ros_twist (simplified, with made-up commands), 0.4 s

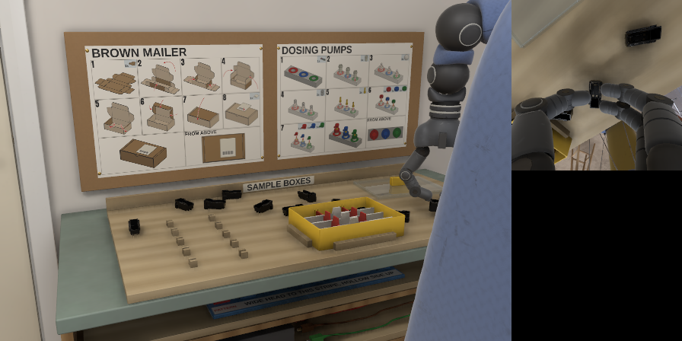R 583 -328 48, 0 1 -100, -72 -69 -1, 14, tips 0 -21 159, 15 15 161, -15 15 160. Base. Camera -125 426 364, 88 -41 -25, -42 -91 -1

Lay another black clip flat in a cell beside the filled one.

twist: {linear: {x: 0.007, y: 0.067, z: 0.095}, angular: {x: -0.01, y: 0.01, z: -0.52}}
gripper: {position: 0.000}
thumb: {thumb_x: 0.000, thumb_y: 0.000, thumb_z: 0.000}
index: {index_x: 0.000, index_y: 0.000, index_z: 0.000}
middle: {middle_x: 0.000, middle_y: 0.000, middle_z: 0.000}
cmd_vel: {linear: {x: 0.000, y: 0.000}, angular: {z: 0.000}}
